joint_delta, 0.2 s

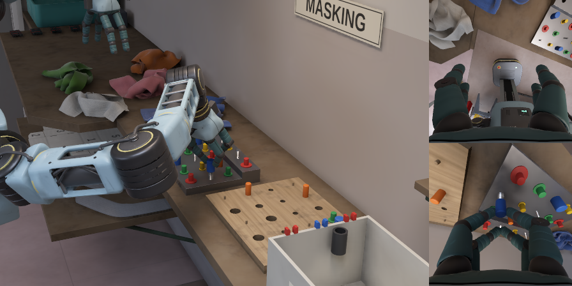R joints 126 67 -111 111 -87 75 124, 521 -277 75, 43 7 -90, -17 98 0, 13, tips 19 -14 131, 19 15 131, -19 6 128, -19 -6 127. L joints 148 5 -134 51 -27 107 -59, 486 103 271, 0 0 -100, 0 -100 0, 112, tips 19 66 131, 19 -66 131, -19 -66 131, -19 66 131. Torso joints 473. Base. Camera -342 -1242 667, 61 68 -40, 75 -67 0

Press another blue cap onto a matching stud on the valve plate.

R491504495508489488505488t500510496i500482492m500493496r500507497 B500500500
